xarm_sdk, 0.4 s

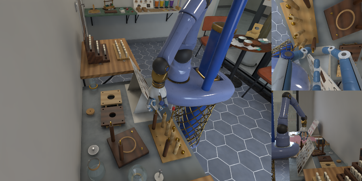R 294 245 220, 1 1 -100, 80 -60 0, 34, tips 0 -25 146, 22 12 146, -22 13 147. Base. Camera 522 784 815, -17 -75 -64, -98 20 2
arm.set_servo_cartesian([294.4, 245.1, 220.1, -180.0, -0.5, 53.2])
arm.set_gripper_position(205)
arm.move_thumb(0.0, -25.3, 146.4)
arm.move_index(22.0, 12.3, 146.3)
arm.move_middle(-21.6, 12.7, 146.7)
base.move(0.0, 0.0, 0.0)

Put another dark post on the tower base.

arm.set_servo_cartesian([277.3, 232.6, 202.9, -179.7, 0.0, 62.1])
arm.move_thumb(0.0, -24.5, 147.1)
arm.move_index(21.2, 12.0, 146.5)
arm.move_middle(-21.4, 12.9, 147.1)
